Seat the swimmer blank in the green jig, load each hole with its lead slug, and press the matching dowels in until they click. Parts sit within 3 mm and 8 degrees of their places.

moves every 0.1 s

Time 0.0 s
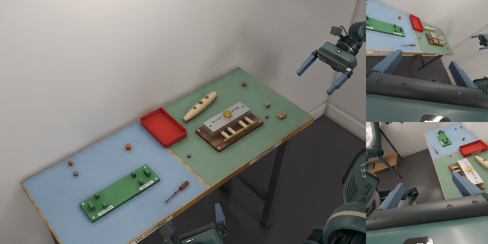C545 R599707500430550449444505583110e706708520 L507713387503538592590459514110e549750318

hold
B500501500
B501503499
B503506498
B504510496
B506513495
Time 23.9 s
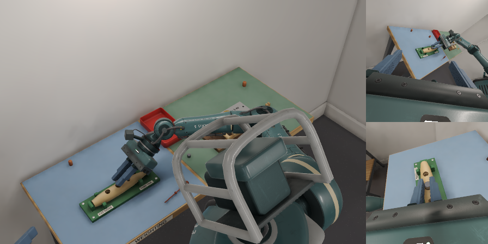C545 R449759448433556452442500581013e561724476 L404713376526538589591459491110e428750298

R500505500
R500504500
R500503500
hold
hold
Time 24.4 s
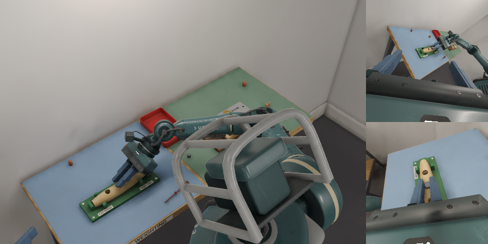C545 R449761448433556452442500581013e561725476 L404713376526538589591459491110e428750298

hold
R500500500500500500510
hold
hold
hold
R502497501500501499517
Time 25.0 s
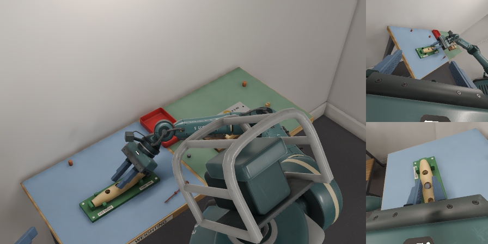C545 R449761448433556452442500581023e561725476 L404713376526538589591459491110e428750298

R506492503
R516491510500503499500
R529495517501506499500
R539498523501508498500
R542499525501509498500
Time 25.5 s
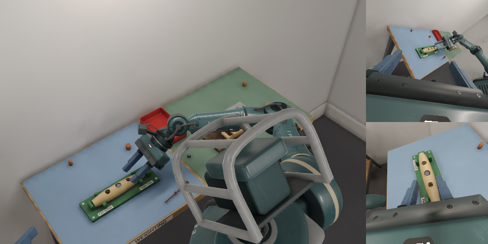C545 R461758454430558458449500586040e574722478 L404713376526538589591459491110e428750298

R544500526501509498500
R545500526501509497500
R544500526501509497500
R544500526501509497500
R545501526501508497500
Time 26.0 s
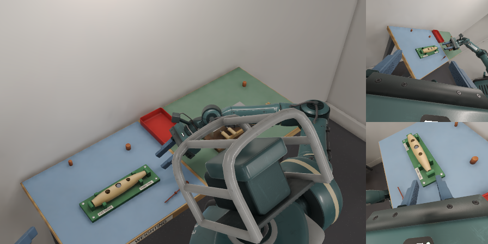C545 R485758468427562472465500594040e599718475 L404713376526538589591459491110e428750298

R545501526501508497500
R545502526501509498500
R545503526501509498500
R543504525500508497500
R539504524500508497500
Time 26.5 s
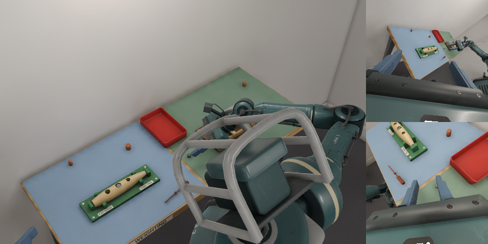C545 R507759480426566484479500598040e620714465 L404713376526538589591459491110e428750298

R527506518500506498500
R510510510500504499500
R499510504
hold
hold
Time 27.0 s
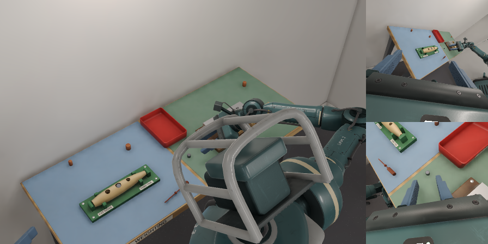C545 R516762487427567490486501599040e623713462 L404713376526538589591459491110e428750298

hold
R499500500
R498501500500500500486
R493505500
R487510499
